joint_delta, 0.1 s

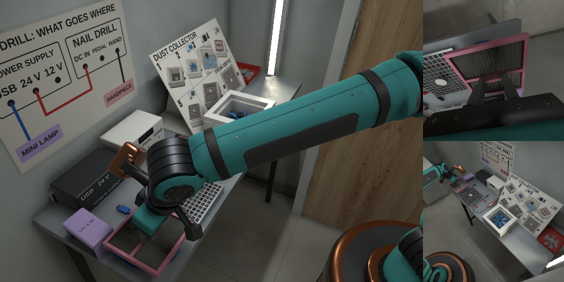R joints -22 11 97 -15 55 44, 782 248 80, 36 -8 -93, 26 97 2, 35. Camera 564 585 621, 18 -76 -63, -97 -23 -1

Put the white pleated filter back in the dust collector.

R530472485520539453466
